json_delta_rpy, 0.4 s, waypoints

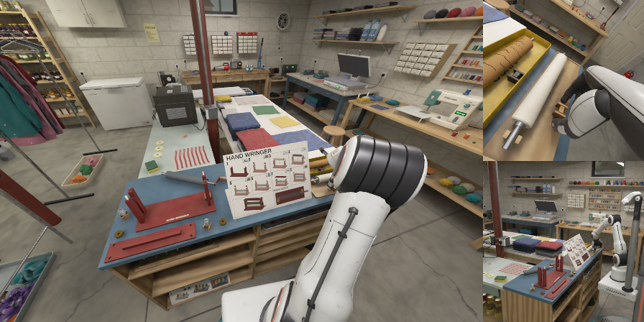R 532 -454 33, 13 2 -99, 10 -99 -1, 27, tips 21 33 177, 22 99 178, 9 62 106, -14 57 94, -30 55 84. Base. Camera 26 141 676, 77 -12 -62, -16 -99 0

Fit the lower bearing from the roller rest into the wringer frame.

{"arm": {"position": {"x": -0.2, "y": -0.2, "z": 0.8}, "rotation": {"roll": -0.1, "pitch": 0.0, "yaw": -0.1}, "grip": 0.12, "thumb": {"thumb_x": 0.0, "thumb_y": 7.0, "thumb_z": 0.0}, "index": {"index_x": 0.0, "index_y": -5.0, "index_z": 0.0}, "middle": {"middle_x": -0.1, "middle_y": -0.6, "middle_z": -0.4}, "ring": {"ring_x": -0.1, "ring_y": 0.0, "ring_z": -0.1}, "little": {"little_x": 0.3, "little_y": 0.0, "little_z": 0.0}}, "base": {"forward": 0.1, "left": 0.0, "turn_left": 0.0}}
